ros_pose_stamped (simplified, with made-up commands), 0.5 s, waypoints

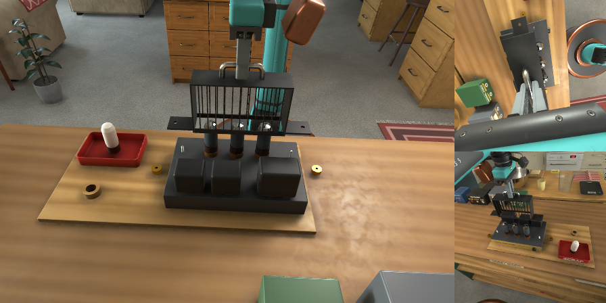R 637 -35 298, 0 0 -100, -98 -18 0, 9. Base. Camera 1117 36 547, -72 -14 -68, -21 98 2
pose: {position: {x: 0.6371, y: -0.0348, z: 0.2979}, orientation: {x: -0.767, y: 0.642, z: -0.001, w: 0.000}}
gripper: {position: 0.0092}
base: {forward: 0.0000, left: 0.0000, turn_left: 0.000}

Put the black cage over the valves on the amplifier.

pose: {position: {x: 0.5965, y: -0.0420, z: 0.2993}, orientation: {x: -0.766, y: 0.643, z: 0.000, w: -0.001}}
gripper: {position: 0.0000}
